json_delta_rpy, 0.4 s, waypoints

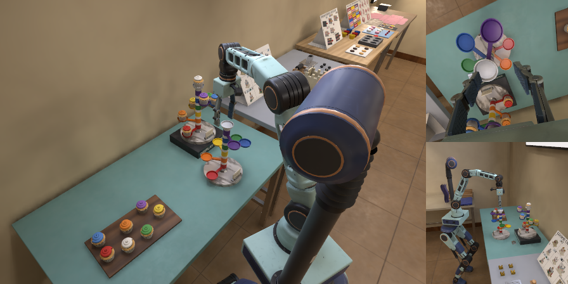R 534 -5 354, 1 0 -100, -26 97 0, 70. Base. Camera -244 498 996, 66 -39 -64, -48 -88 4

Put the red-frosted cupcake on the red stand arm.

{"arm": {"position": {"x": -20.7, "y": 63.0, "z": 9.3}, "rotation": {"roll": 0.1, "pitch": -0.5, "yaw": 24.5}, "grip": 0.48}, "base": {"forward": 0.1, "left": -0.2, "turn_left": 0.0}}
